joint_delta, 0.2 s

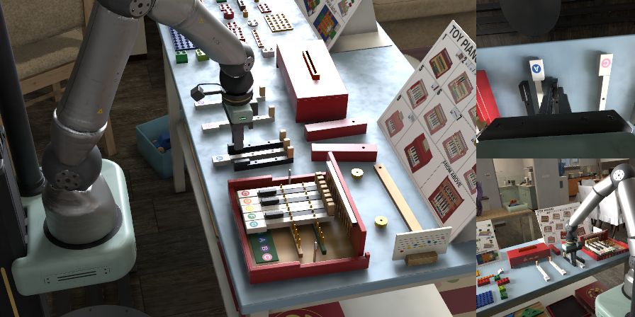R joints 11 17 36 126 -15 41 35, 405 139 28, 1 0 -100, -1 100 0, 10. Torso joints 356. Base. Camera 122 -1170 1059, 17 76 -63, 98 -22 -1

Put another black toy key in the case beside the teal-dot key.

R502497502499503504497490 B500500500
